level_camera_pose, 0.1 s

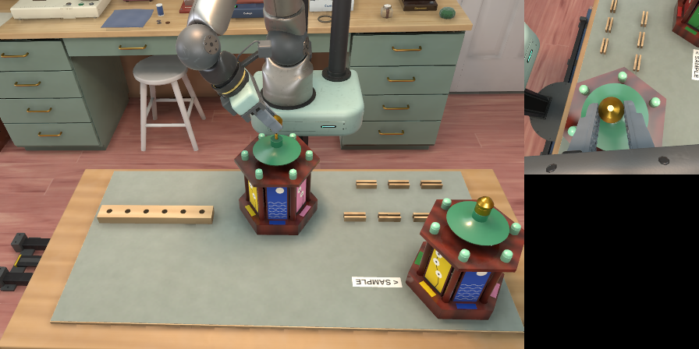R 0 548 758, 56 82 13, 22 0 -98, 26. Camera 820, -3 67 74, 100 4 0
R500637440556582513522500402026

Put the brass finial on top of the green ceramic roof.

R500638439556582512521500402000
